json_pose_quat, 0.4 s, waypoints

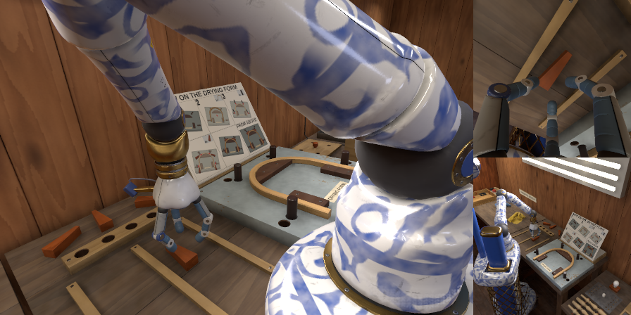R 339 -236 65, 0 -1 -100, -68 -74 1, 48, tips 0 -32 147, 28 16 147, -28 16 147. Base. Camera 283 223 414, -13 -92 -37, -98 17 -6
{"arm": {"position": [0.339, -0.236, 0.065], "rotation": [0.006, 0.931, -0.364, 0.001], "gripper": 0.048, "thumb": [0.000, -0.032, 0.147], "index": [0.028, 0.016, 0.147], "middle": [-0.028, 0.016, 0.147]}, "base": [0.000, 0.000, 0.000]}

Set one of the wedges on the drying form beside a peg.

{"arm": {"position": [0.338, -0.236, 0.027], "rotation": [0.002, 0.931, -0.364, 0.000], "thumb": [0.000, -0.031, 0.147], "middle": [-0.026, 0.015, 0.147]}}
